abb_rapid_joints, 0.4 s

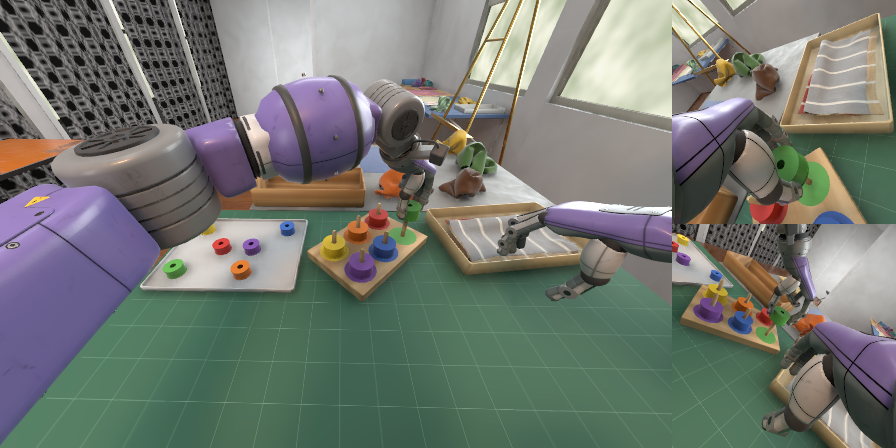R joints 113 99 -62 139 -96 53 -155, 433 -275 122, 16 7 -98, 92 36 18, 60, tips 15 9 125, 21 84 125, 4 84 125, -13 85 122. L joints 132 2 -85 66 79 -62 21, 620 -160 102, 0 0 -100, -69 72 0, 40, tips 14 -17 124, 24 -71 125, 6 -74 125, -10 -43 56. Torso joints 247. Base. Head 0 37. Camera 219 0 363, 80 0 -60, 0 -100 0
T_ROB_R: MoveAbsJ [112.8,99.2,-62.4,139.0,-96.1,52.8,-155.5], vmax, fine, tool0;
T_ROB_R: g_MoveTo 59.7;
T_ROB_R: Set_thumb [15.0,9.4,124.6];
T_ROB_R: Set_index [20.7,84.3,125.3];
T_ROB_R: Set_middle [3.9,84.0,125.4];
T_ROB_R: Set_ring [-12.9,84.7,121.8];
T_ROB_L: MoveAbsJ [131.8,1.5,-85.0,65.9,79.4,-61.7,21.0], vmax, fine, tool0;
T_ROB_L: g_MoveTo 40.2;
T_ROB_L: Set_thumb [14.5,-17.3,124.5];
T_ROB_L: Set_index [23.7,-71.4,125.1];
T_ROB_L: Set_middle [5.9,-73.6,125.4];
T_ROB_L: Set_ring [-10.0,-43.2,55.6];
Set_torso [247.4];
Set_base [0.0,0.0,0.0];
Set_head [0.0,37.2];

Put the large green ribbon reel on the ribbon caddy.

T_ROB_R: Set_thumb [15.0,9.7,124.6];
T_ROB_R: Set_index [20.7,84.4,125.3];
T_ROB_R: Set_middle [3.9,84.1,125.4];
T_ROB_R: Set_ring [-12.9,84.8,121.8];
T_ROB_L: MoveAbsJ [130.8,1.7,-85.5,66.4,78.5,-60.9,21.5], vmax, fine, tool0;
T_ROB_L: g_MoveTo 25.6;
T_ROB_L: Set_thumb [16.2,-33.3,121.5];
T_ROB_L: Set_index [22.9,-64.4,123.7];
T_ROB_L: Set_middle [6.5,-65.2,122.5];
T_ROB_L: Set_ring [-10.0,-43.3,55.6];
Set_base [-0.1,-0.2,0.0];
Set_head [0.1,37.2];
